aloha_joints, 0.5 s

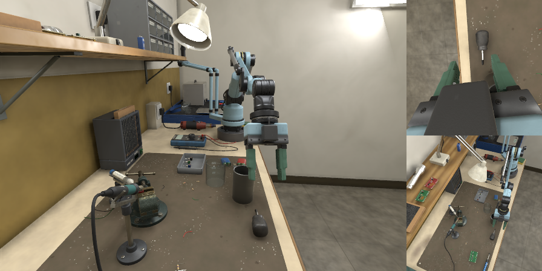R joints -51 47 107 0 64 0, 386 481 114, 27 34 -90, 78 -62 0, 60. Camera 789 742 367, -59 -74 -32, -78 63 0
[-0.895, 0.824, 1.860, 0.001, 1.116, -0.005, 0.64]

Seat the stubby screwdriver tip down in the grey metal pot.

[-0.918, 0.952, 1.918, -0.148, 1.066, 0.296, 0.64]
